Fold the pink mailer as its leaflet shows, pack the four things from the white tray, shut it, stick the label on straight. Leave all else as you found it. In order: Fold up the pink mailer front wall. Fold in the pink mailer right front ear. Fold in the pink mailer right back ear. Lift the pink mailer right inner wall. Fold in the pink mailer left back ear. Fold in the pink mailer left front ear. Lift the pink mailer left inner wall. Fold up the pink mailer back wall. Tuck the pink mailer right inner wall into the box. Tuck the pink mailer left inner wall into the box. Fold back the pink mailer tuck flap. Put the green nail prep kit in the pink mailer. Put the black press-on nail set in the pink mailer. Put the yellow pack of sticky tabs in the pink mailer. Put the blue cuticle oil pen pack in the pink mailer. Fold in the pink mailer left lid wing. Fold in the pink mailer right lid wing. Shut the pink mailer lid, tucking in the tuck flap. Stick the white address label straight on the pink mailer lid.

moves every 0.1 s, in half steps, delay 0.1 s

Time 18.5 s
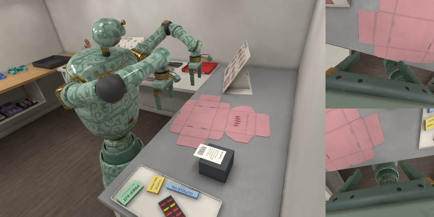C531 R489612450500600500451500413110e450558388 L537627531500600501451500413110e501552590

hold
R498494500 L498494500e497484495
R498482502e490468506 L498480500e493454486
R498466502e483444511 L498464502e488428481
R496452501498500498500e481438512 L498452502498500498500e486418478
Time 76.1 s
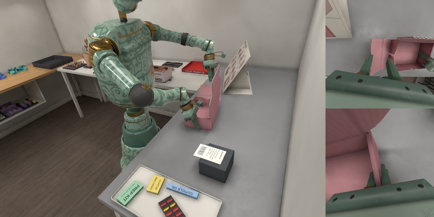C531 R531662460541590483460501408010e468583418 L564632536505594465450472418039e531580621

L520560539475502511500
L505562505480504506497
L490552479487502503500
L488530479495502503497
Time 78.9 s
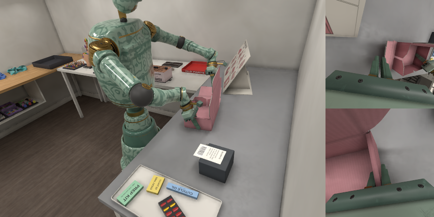C531 R531662460540590483460500408010e468583418 L568648543496585447455451425008e523586626

L494526499
L488516479498502502500
L485502466493502503506
R500508498 L486496464492502498500
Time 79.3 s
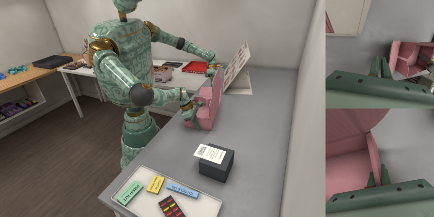C531 R531662460540590483460500408009e468583418 L566652541495584446455449426008e523589624

L489494469493502494516
L489478469498500489500
L481466457505498485513
L479458448513494478500
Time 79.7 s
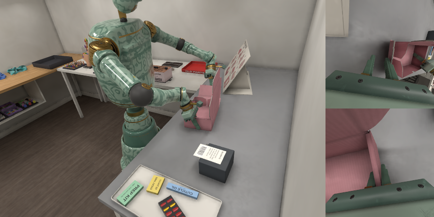C531 R530662460540590483460500408009e468583417 L564647535500582443453450428039e524588624

L471462436516494473507
L465470429519492471500
L469470427519488471500
L470486432519488478500
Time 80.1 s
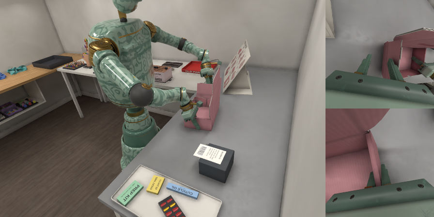C531 R530662460540590483460500408009e468583417 L559640524516586452450466421047e527589618

L471508436518490486506
L474534443512496494500
L478552452504498499504
L481558467505498497500
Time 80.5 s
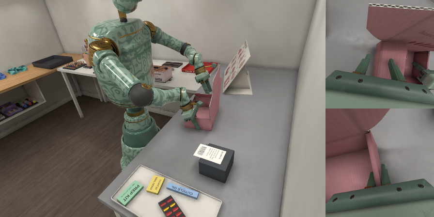C531 R530662460540590483460501409009e468583417 L553641510530589464452482414052e531595602

L486558482510494494503
L493554496516492491500
L497546505518492492495
L500540510516492493500
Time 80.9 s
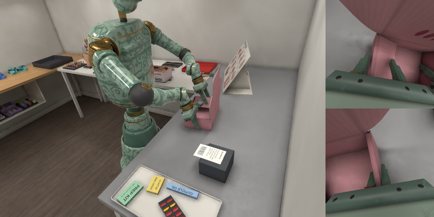C531 R530662460540590483460500409009e468583417 L550652505536589472455490411058e528602593

L503534513513492495486
L505524513509496498500
L505516513504500501487
L507510514
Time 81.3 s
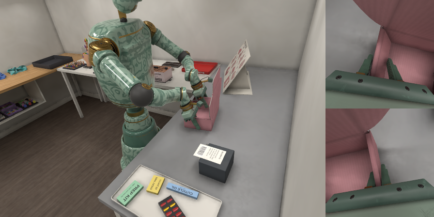C531 R530662460540590483460500408009e468583418 L551659507540590482459500409031e526604589

L507506514500500500490
R500508498497500495500 L509506516500498498485
L509506516503498497490
L507506514505500495490
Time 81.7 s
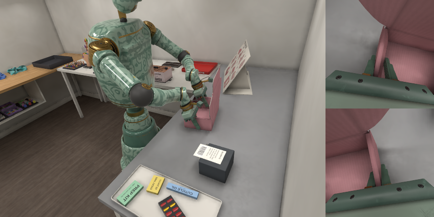C531 R530662460540590483460501408009e468583418 L551659508540589480459497409023e526604592

L508506512505500495490
L508506510505498497490
L506508510507498497490
L506508508506500499491
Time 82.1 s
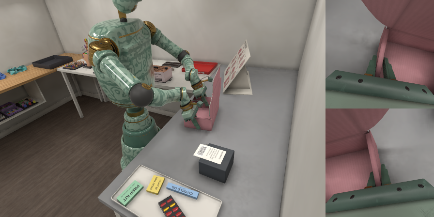C531 R530662460540590483460501408009e468583418 L551659509541589479459498409018e525604592

L506508508504500499491
L506508508504500499492
L505508505505500497493
L505508505505500497493
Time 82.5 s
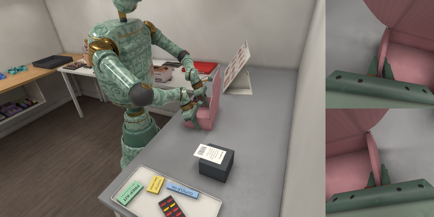C531 R530662460540590483460501408009e468583418 L551659510541589479459498409013e525604593

L503508503504500499494
L503508503
hold
hold
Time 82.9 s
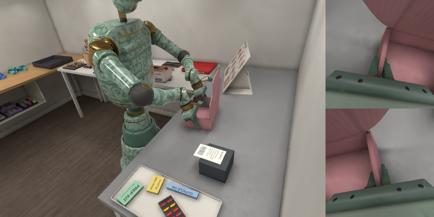C531 R530662460540590483460501408009e468583418 L551659510542589480459499409012e525604592

L502508500502500500495
L502508500502498500495
L502508500502498500495
hold
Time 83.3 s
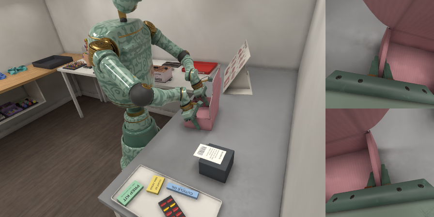C531 R530662460540590483460501408009e468583418 L552659510542589481459500409009e525604592

hold
L502516500500500502506
L502524500
L502534500
L502534500502498500506
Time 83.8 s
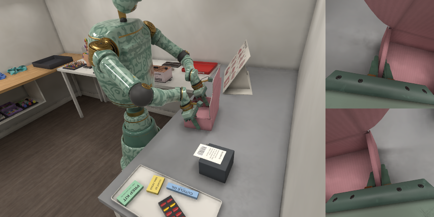C531 R530662460540590483460501408009e468583418 L552661510541589481459499409010e525605592

L502530500
L502530502
hold
L504528501
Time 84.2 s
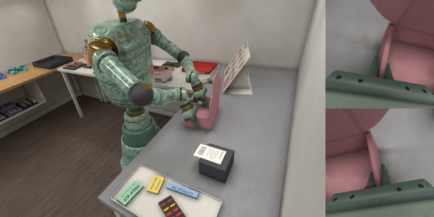C531 R530662460540590483460501408009e468583418 L551663510540590482459500409010e525605591

L504526501499500496500
hold
L504518501
L504512501
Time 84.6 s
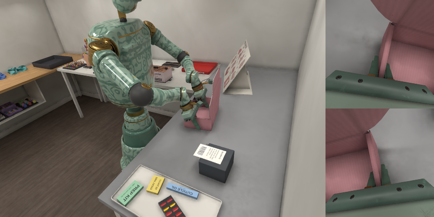C531 R530662460540590483460501408009e468583418 L551663510540590482459500409010e525605591

L504510501
hold
hold
R500508498 L504500499499500496519
L502486500
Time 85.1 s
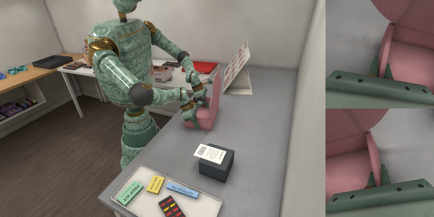C531 R530662460540590483460501408009e468583418 L551663510540590482459500409010e525605591

R500506498 L491462504
L475444509e509488516
L473440510
L477442511498502500500
